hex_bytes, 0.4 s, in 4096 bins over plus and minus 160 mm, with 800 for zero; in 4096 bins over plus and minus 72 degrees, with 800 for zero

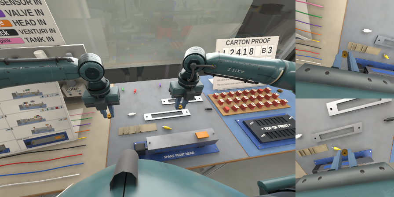R 139 372 328, 0 100 0, 99 0 15, 19. L -155 372 283, -1 100 -1, 99 1 13, 18. Base. Head -8 45. Camera 1299, 0 71 71, 100 0 0

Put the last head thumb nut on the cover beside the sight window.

7FB805800800800800E60800800800800800800E935385CC802800800
